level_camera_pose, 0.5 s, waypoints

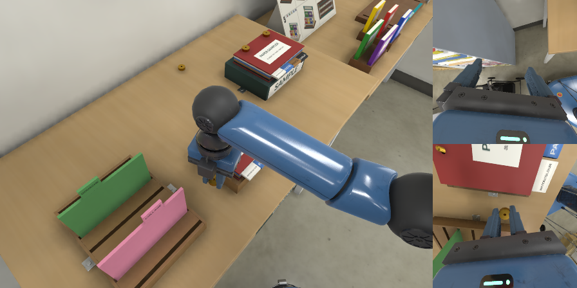R 3 541 301, -1 100 0, 92 1 -40, 22. L -178 370 -220, -64 76 10, 69 51 51, 94. Base. Camera 611, 1 81 59, 100 -2 0
R501635325499600500592501460022 L455593195436576510569551551094 B500500500

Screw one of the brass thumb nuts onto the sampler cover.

R500624345500600500596500529000
